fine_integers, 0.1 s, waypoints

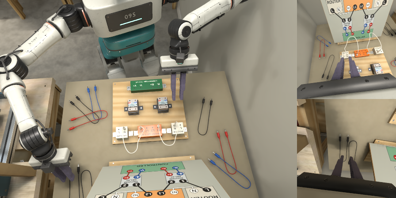R 641 -460 111, 44 -4 -90, 26 96 8, 24. L 522 62 239, 52 -16 -84, -29 -96 0, 19. Base. Camera 780 -145 930, -38 13 -91, 36 93 -2
64087,-45982,11105,3775,26592,292,2375,52152,6236,23927,29035,-4286,8512,1861,0,0,0

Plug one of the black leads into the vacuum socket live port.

66619,-49011,8757,3704,26485,143,2375,52168,6245,23923,29035,-4288,8507,1861,23,-19,5
